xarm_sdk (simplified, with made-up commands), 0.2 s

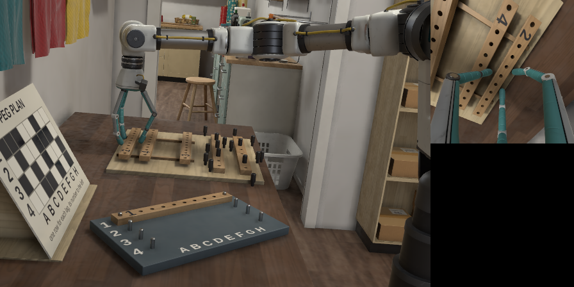R 732 -413 36, 0 0 -100, 100 6 0, 55, tips 0 -34 199, 29 17 199, -29 17 199. Base. Camera 471 1026 453, 1 -96 -27, -100 -3 9
arm.set_servo_cartesian([731.6, -413.4, 36.0, -180.0, -0.2, 93.5])
arm.set_gripper_position(266)
arm.move_thumb(0.0, -33.9, 199.3)
arm.move_index(29.1, 16.6, 199.4)
arm.move_middle(-29.4, 16.9, 199.2)
base.move(0.0, 0.0, 0.0)

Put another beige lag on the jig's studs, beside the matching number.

arm.set_servo_cartesian([730.8, -413.1, 35.2, -180.0, -0.2, 93.5])
arm.set_gripper_position(265)
arm.move_thumb(0.0, -34.0, 199.3)
arm.move_index(28.8, 16.6, 199.4)
arm.move_middle(-29.8, 17.3, 199.1)
base.move(0.0, 0.2, 0.0)
